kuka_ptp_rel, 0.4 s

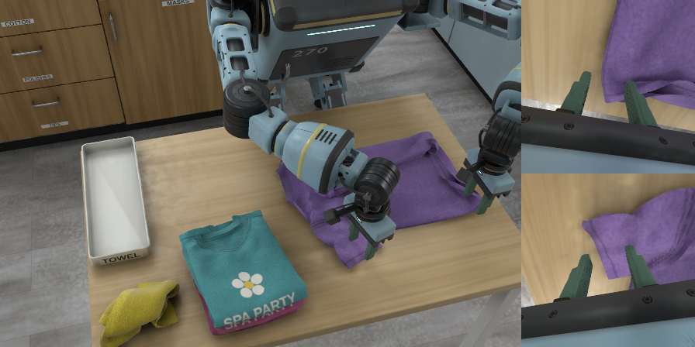R joints 122 12 -92 57 91 -87 -61, 649 -94 820, 0 0 -100, -96 -28 0, 46. L joints 134 32 -112 83 -78 75 -40, 594 204 819, 0 -1 -100, -100 -4 0, 46. Torso joints 319. Base. Camera 1263 -479 1828, -64 17 -75, 24 97 1

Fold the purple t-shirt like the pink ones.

R: PTP_REL {A1 -1.18, A2 -0.45, A3 -2.14, A4 -1.25, A5 0.47, A6 2.60, A7 -1.24}
L: PTP_REL {A1 -1.98, A2 -0.25, A3 -0.58, A4 -0.73, A5 -1.14, A6 -1.85, A7 1.71}
SET_torso({t1 -0.9})
